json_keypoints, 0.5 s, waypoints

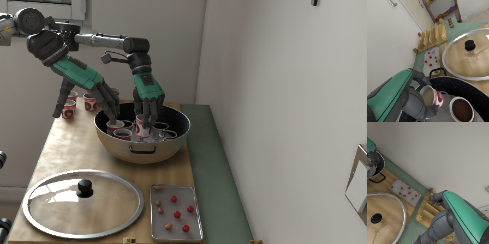R 465 -384 322, 0 0 -100, 100 0 0, 96, tips 15 -12 123, 21 106 124, 4 106 125, -13 107 122, -28 104 102. L 601 -49 159, 0 0 -100, -42 91 0, 45, tips 16 -15 125, 24 -74 125, 7 -76 126, -10 -41 61, -22 -40 55. Base. Camera 557 -1308 744, 12 90 -42, 99 -9 9
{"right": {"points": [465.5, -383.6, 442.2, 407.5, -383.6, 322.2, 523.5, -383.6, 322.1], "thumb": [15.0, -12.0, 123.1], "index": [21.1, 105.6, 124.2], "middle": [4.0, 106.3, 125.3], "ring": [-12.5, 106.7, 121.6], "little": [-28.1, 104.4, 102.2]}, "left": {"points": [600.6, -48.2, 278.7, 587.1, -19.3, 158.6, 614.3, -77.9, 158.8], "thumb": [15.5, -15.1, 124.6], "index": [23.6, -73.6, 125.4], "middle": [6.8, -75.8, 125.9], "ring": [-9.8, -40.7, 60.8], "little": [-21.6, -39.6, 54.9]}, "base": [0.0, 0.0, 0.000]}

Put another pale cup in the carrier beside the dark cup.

{"right": {"points": [465.4, -383.7, 442.1, 407.4, -383.7, 322.1, 523.4, -383.7, 322.1], "thumb": [14.9, -12.0, 123.1]}, "left": {"points": [589.7, -55.7, 248.8, 585.8, -29.4, 129.2, 606.7, -74.7, 128.9], "thumb": [15.4, -19.0, 124.3], "index": [23.6, -74.2, 125.2], "middle": [6.7, -72.6, 125.2], "ring": [-10.0, -40.2, 61.6], "little": [-21.4, -39.6, 54.8]}}
